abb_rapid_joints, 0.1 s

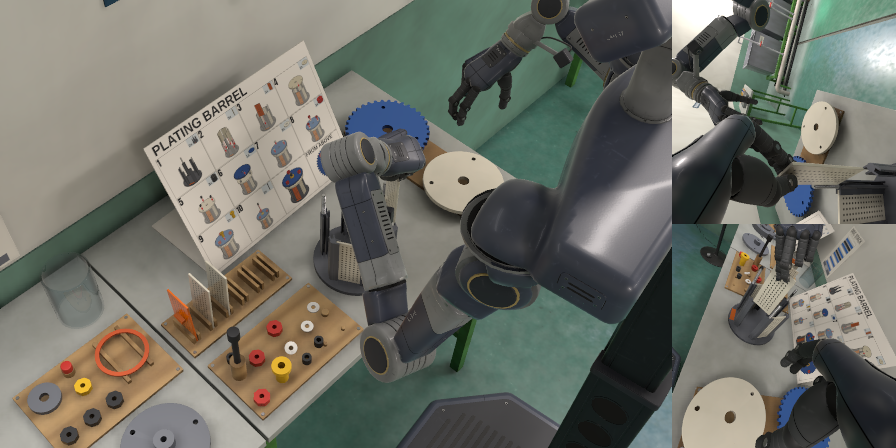R joints 90 44 -72 111 80 -95 -49, 363 -278 235, 0 0 -100, 47 88 0, 84, tips 15 -3 124, 24 96 125, 6 96 125, -10 40 66, -21 39 60. L joints 15 25 -38 105 60 -92 -83, 395 -34 241, 36 -31 -88, 50 86 -10, 0, tips 14 -37 125, 23 -51 126, 7 -54 125, -10 -42 57, -21 -41 52. Torso joints 719. Base. Camera -102 819 1331, 37 -50 -78, -79 -61 2
T_ROB_R: MoveAbsJ [89.9,44.5,-72.2,111.4,79.8,-94.8,-49.2], vmax, fine, tool0;
T_ROB_R: g_MoveTo 83.6;
T_ROB_R: Set_thumb [15.1,-2.6,124.4];
T_ROB_R: Set_index [23.9,96.0,125.2];
T_ROB_R: Set_middle [6.2,96.1,125.3];
T_ROB_R: Set_ring [-10.0,40.2,66.1];
T_ROB_R: Set_little [-21.4,39.2,59.7];
T_ROB_L: MoveAbsJ [15.0,25.4,-38.0,105.4,60.4,-92.3,-82.9], vmax, fine, tool0;
T_ROB_L: g_MoveTo 0.0;
T_ROB_L: Set_thumb [14.4,-37.4,124.8];
T_ROB_L: Set_index [23.5,-51.1,125.8];
T_ROB_L: Set_middle [6.5,-53.9,124.8];
T_ROB_L: Set_ring [-10.1,-42.1,57.5];
T_ROB_L: Set_little [-21.2,-40.8,52.2];
Set_torso [718.7];
Set_base [0.0,0.0,0.0];

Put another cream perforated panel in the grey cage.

T_ROB_R: g_MoveTo 83.7;
T_ROB_R: Set_thumb [15.3,-2.9,124.3];
T_ROB_R: Set_index [23.8,95.8,125.6];
T_ROB_R: Set_middle [5.9,96.5,125.3];
T_ROB_R: Set_little [-21.2,39.2,59.8];
T_ROB_L: MoveAbsJ [15.1,24.3,-38.2,106.0,58.7,-91.3,-82.1], vmax, fine, tool0;
T_ROB_L: g_MoveTo 0.1;
T_ROB_L: Set_thumb [16.8,-47.3,121.8];
T_ROB_L: Set_index [23.5,-51.6,125.7];
T_ROB_L: Set_middle [6.2,-50.2,123.0];
T_ROB_L: Set_ring [-10.5,-41.7,57.7];
T_ROB_L: Set_little [-20.7,-40.0,52.9];
Set_base [-0.2,0.1,0.0];
